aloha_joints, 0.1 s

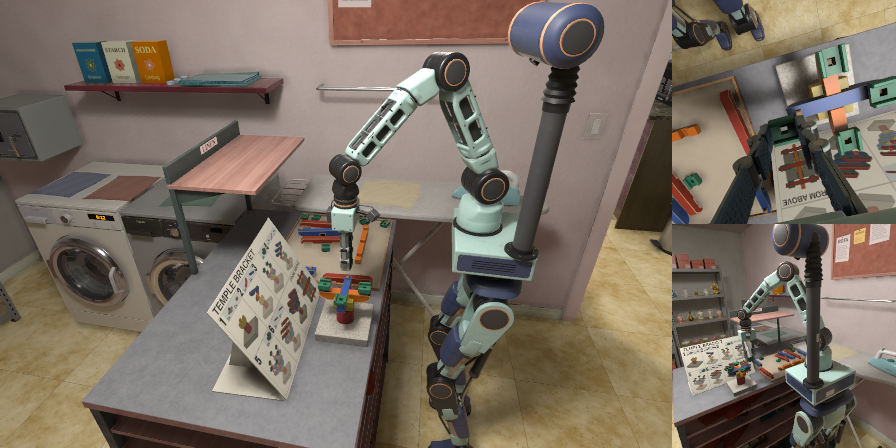R joints -23 21 12 111 -6 48 37, 400 242 179, 0 -1 -100, -3 100 -1, 31. Torso joints 430. Base. Camera 182 1160 844, 22 -84 -50, -97 -24 -3
[-0.405, 0.371, 0.212, 1.943, -0.113, 0.838, 0.652, 0.22, 0.430, 0.000, 0.000, 0.000]

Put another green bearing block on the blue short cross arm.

[-0.436, 0.390, 0.227, 1.928, -0.115, 0.831, 0.671, 0.16, 0.430, 0.000, 0.000, 0.000]
